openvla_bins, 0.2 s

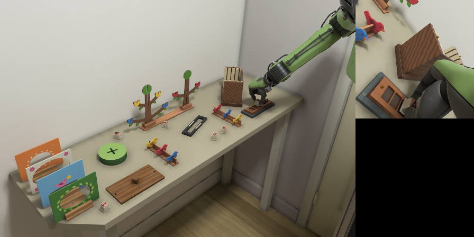R 361 -83 1564, 19 70 69, -69 -40 60, 7, tips 16 31 124, 16 60 126, 7 45 63, -10 43 56. Base. Camera 818, 2 -84 -54

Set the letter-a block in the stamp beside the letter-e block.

128 131 130 127 128 128 0 128 128 128 128 128 128 128 128 128 128 128 128 128 128 128
